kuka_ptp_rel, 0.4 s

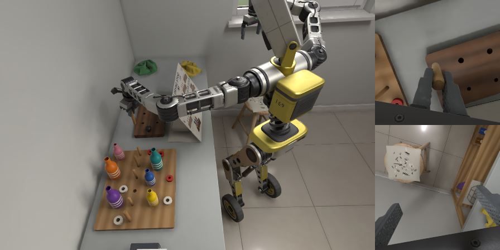R joints 118 41 -104 80 -70 97 -141, 498 -238 362, 0 0 -100, 0 100 0, 110. L joints 81 82 -85 71 -94 74 21, 429 608 184, 18 11 -98, 51 -86 0, 15. Torso joints 417. Base. Camera -506 743 1003, 62 -31 -73, -49 -87 -5

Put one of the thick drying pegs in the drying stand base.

R: PTP_REL {A1 0.03, A2 -0.01, A3 0.01, A4 0.05, A5 0.01, A6 0.01, A7 0.06}
L: PTP_REL {A1 -3.20, A2 -8.63, A3 -0.64, A4 -2.52, A5 -2.07, A6 -3.43, A7 6.70}
L: GRIP(0.4)
